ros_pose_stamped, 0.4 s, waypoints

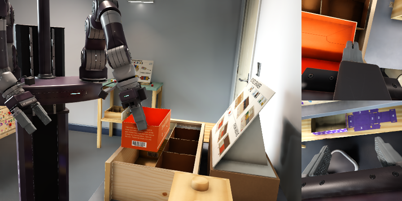R 297 -113 190, 42 49 -76, 75 -66 0, 94. L 570 138 236, 28 26 -93, 68 -73 0, 1. Base. Camera 1271 -317 498, -81 55 -21, 55 83 6
right_pose: {position: {x: 0.2971, y: -0.1132, z: 0.1905}, orientation: {x: -0.855, y: -0.388, z: -0.313, w: 0.145}}
right_gripper: {position: 0.0940}
left_pose: {position: {x: 0.5702, y: 0.1382, z: 0.2359}, orientation: {x: -0.913, y: -0.359, z: -0.180, w: 0.069}}
left_gripper: {position: 0.0013}
base: {forward: 0.0000, left: 0.0000, turn_left: 0.000}

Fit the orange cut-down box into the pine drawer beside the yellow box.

right_pose: {position: {x: 0.2961, y: -0.1079, z: 0.1913}, orientation: {x: -0.855, y: -0.389, z: -0.312, w: 0.143}}
left_pose: {position: {x: 0.5690, y: 0.1436, z: 0.2357}, orientation: {x: -0.913, y: -0.360, z: -0.179, w: 0.067}}
left_gripper: {position: 0.0002}
base: {forward: 0.0000, left: -0.0004, turn_left: 0.000}
